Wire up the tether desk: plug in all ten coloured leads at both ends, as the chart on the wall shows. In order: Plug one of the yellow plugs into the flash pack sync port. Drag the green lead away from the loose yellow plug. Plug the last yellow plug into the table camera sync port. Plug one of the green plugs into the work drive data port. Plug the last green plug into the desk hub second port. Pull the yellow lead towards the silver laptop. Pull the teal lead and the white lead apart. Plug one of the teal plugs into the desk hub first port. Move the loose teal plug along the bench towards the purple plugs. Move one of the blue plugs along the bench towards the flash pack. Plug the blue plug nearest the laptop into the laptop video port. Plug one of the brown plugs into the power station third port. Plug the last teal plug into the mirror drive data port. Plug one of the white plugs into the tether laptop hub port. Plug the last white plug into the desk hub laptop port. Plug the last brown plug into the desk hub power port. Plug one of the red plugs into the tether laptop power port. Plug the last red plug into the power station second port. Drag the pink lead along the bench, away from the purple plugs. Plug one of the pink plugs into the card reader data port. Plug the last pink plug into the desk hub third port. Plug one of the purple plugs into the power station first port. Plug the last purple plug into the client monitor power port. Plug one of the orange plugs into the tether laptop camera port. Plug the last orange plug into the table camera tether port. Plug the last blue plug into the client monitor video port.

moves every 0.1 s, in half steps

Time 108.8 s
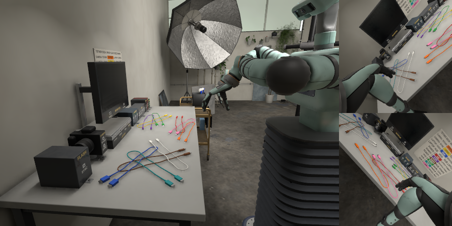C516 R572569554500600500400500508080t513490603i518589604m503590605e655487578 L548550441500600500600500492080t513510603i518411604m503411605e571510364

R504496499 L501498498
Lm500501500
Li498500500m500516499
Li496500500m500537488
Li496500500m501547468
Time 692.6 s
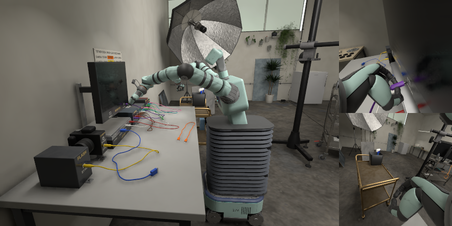C516 R521571693475587543587500550000t514532590i515548592m505536562e569509699 L434564523439579500499499600001t514472590i516454592m505463553e523513507

L496496499
L496496499501498502500t503485492i503514491m500499499
L494496500t503488494i502511493
L492496500500496500500
Lt504486492i503513491
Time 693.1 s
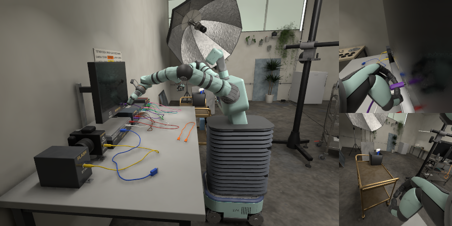C516 R522571693475587543587500550000t514532590i515548592m505536562e569509699 L432564523439579499497499600001t513472590i516454592m505462552e521515510

L496498501t504483491i503515489m500500501
Lt505481489i504517488
Lt505479487i504519486
Lt506477485i505520484
Li505521483
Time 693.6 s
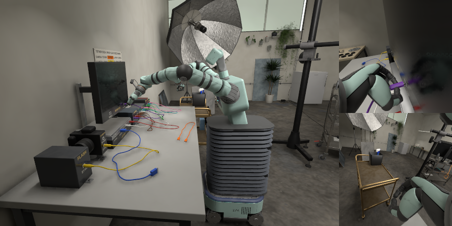C516 R522571693475587543587500550000t514532590i515548592m505536562e568509699 L432564523438579499496499600001t512471590i516454591m505462553e521515510

L496496501500498500500
L494496500
L492496500500496500500
L490496503
L488498503500498500500
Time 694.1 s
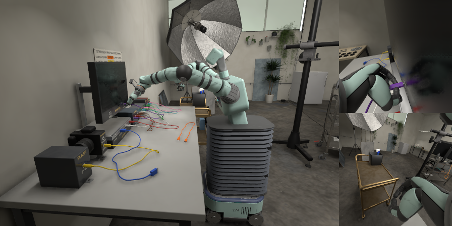C516 R522571693475587543587500550000t514532590i515548592m505536562e568509699 L431564523439579497493498600000t511471590i516454591m505462553e520516512

L486498502
L488498501
L490496503
hold
L490498503
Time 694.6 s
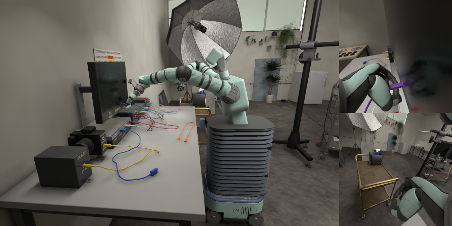C516 R522570693475587543587500550000t514532590i515548592m505536562e568509699 L430563523439579497493498600000t510470589i516454591m505462553e519517514

L490498503498500501500
hold
Lt506483490i504517488
L494498502t502494498i501507497
L498498501t500501500i500501500
L500500500t500502500i500499500
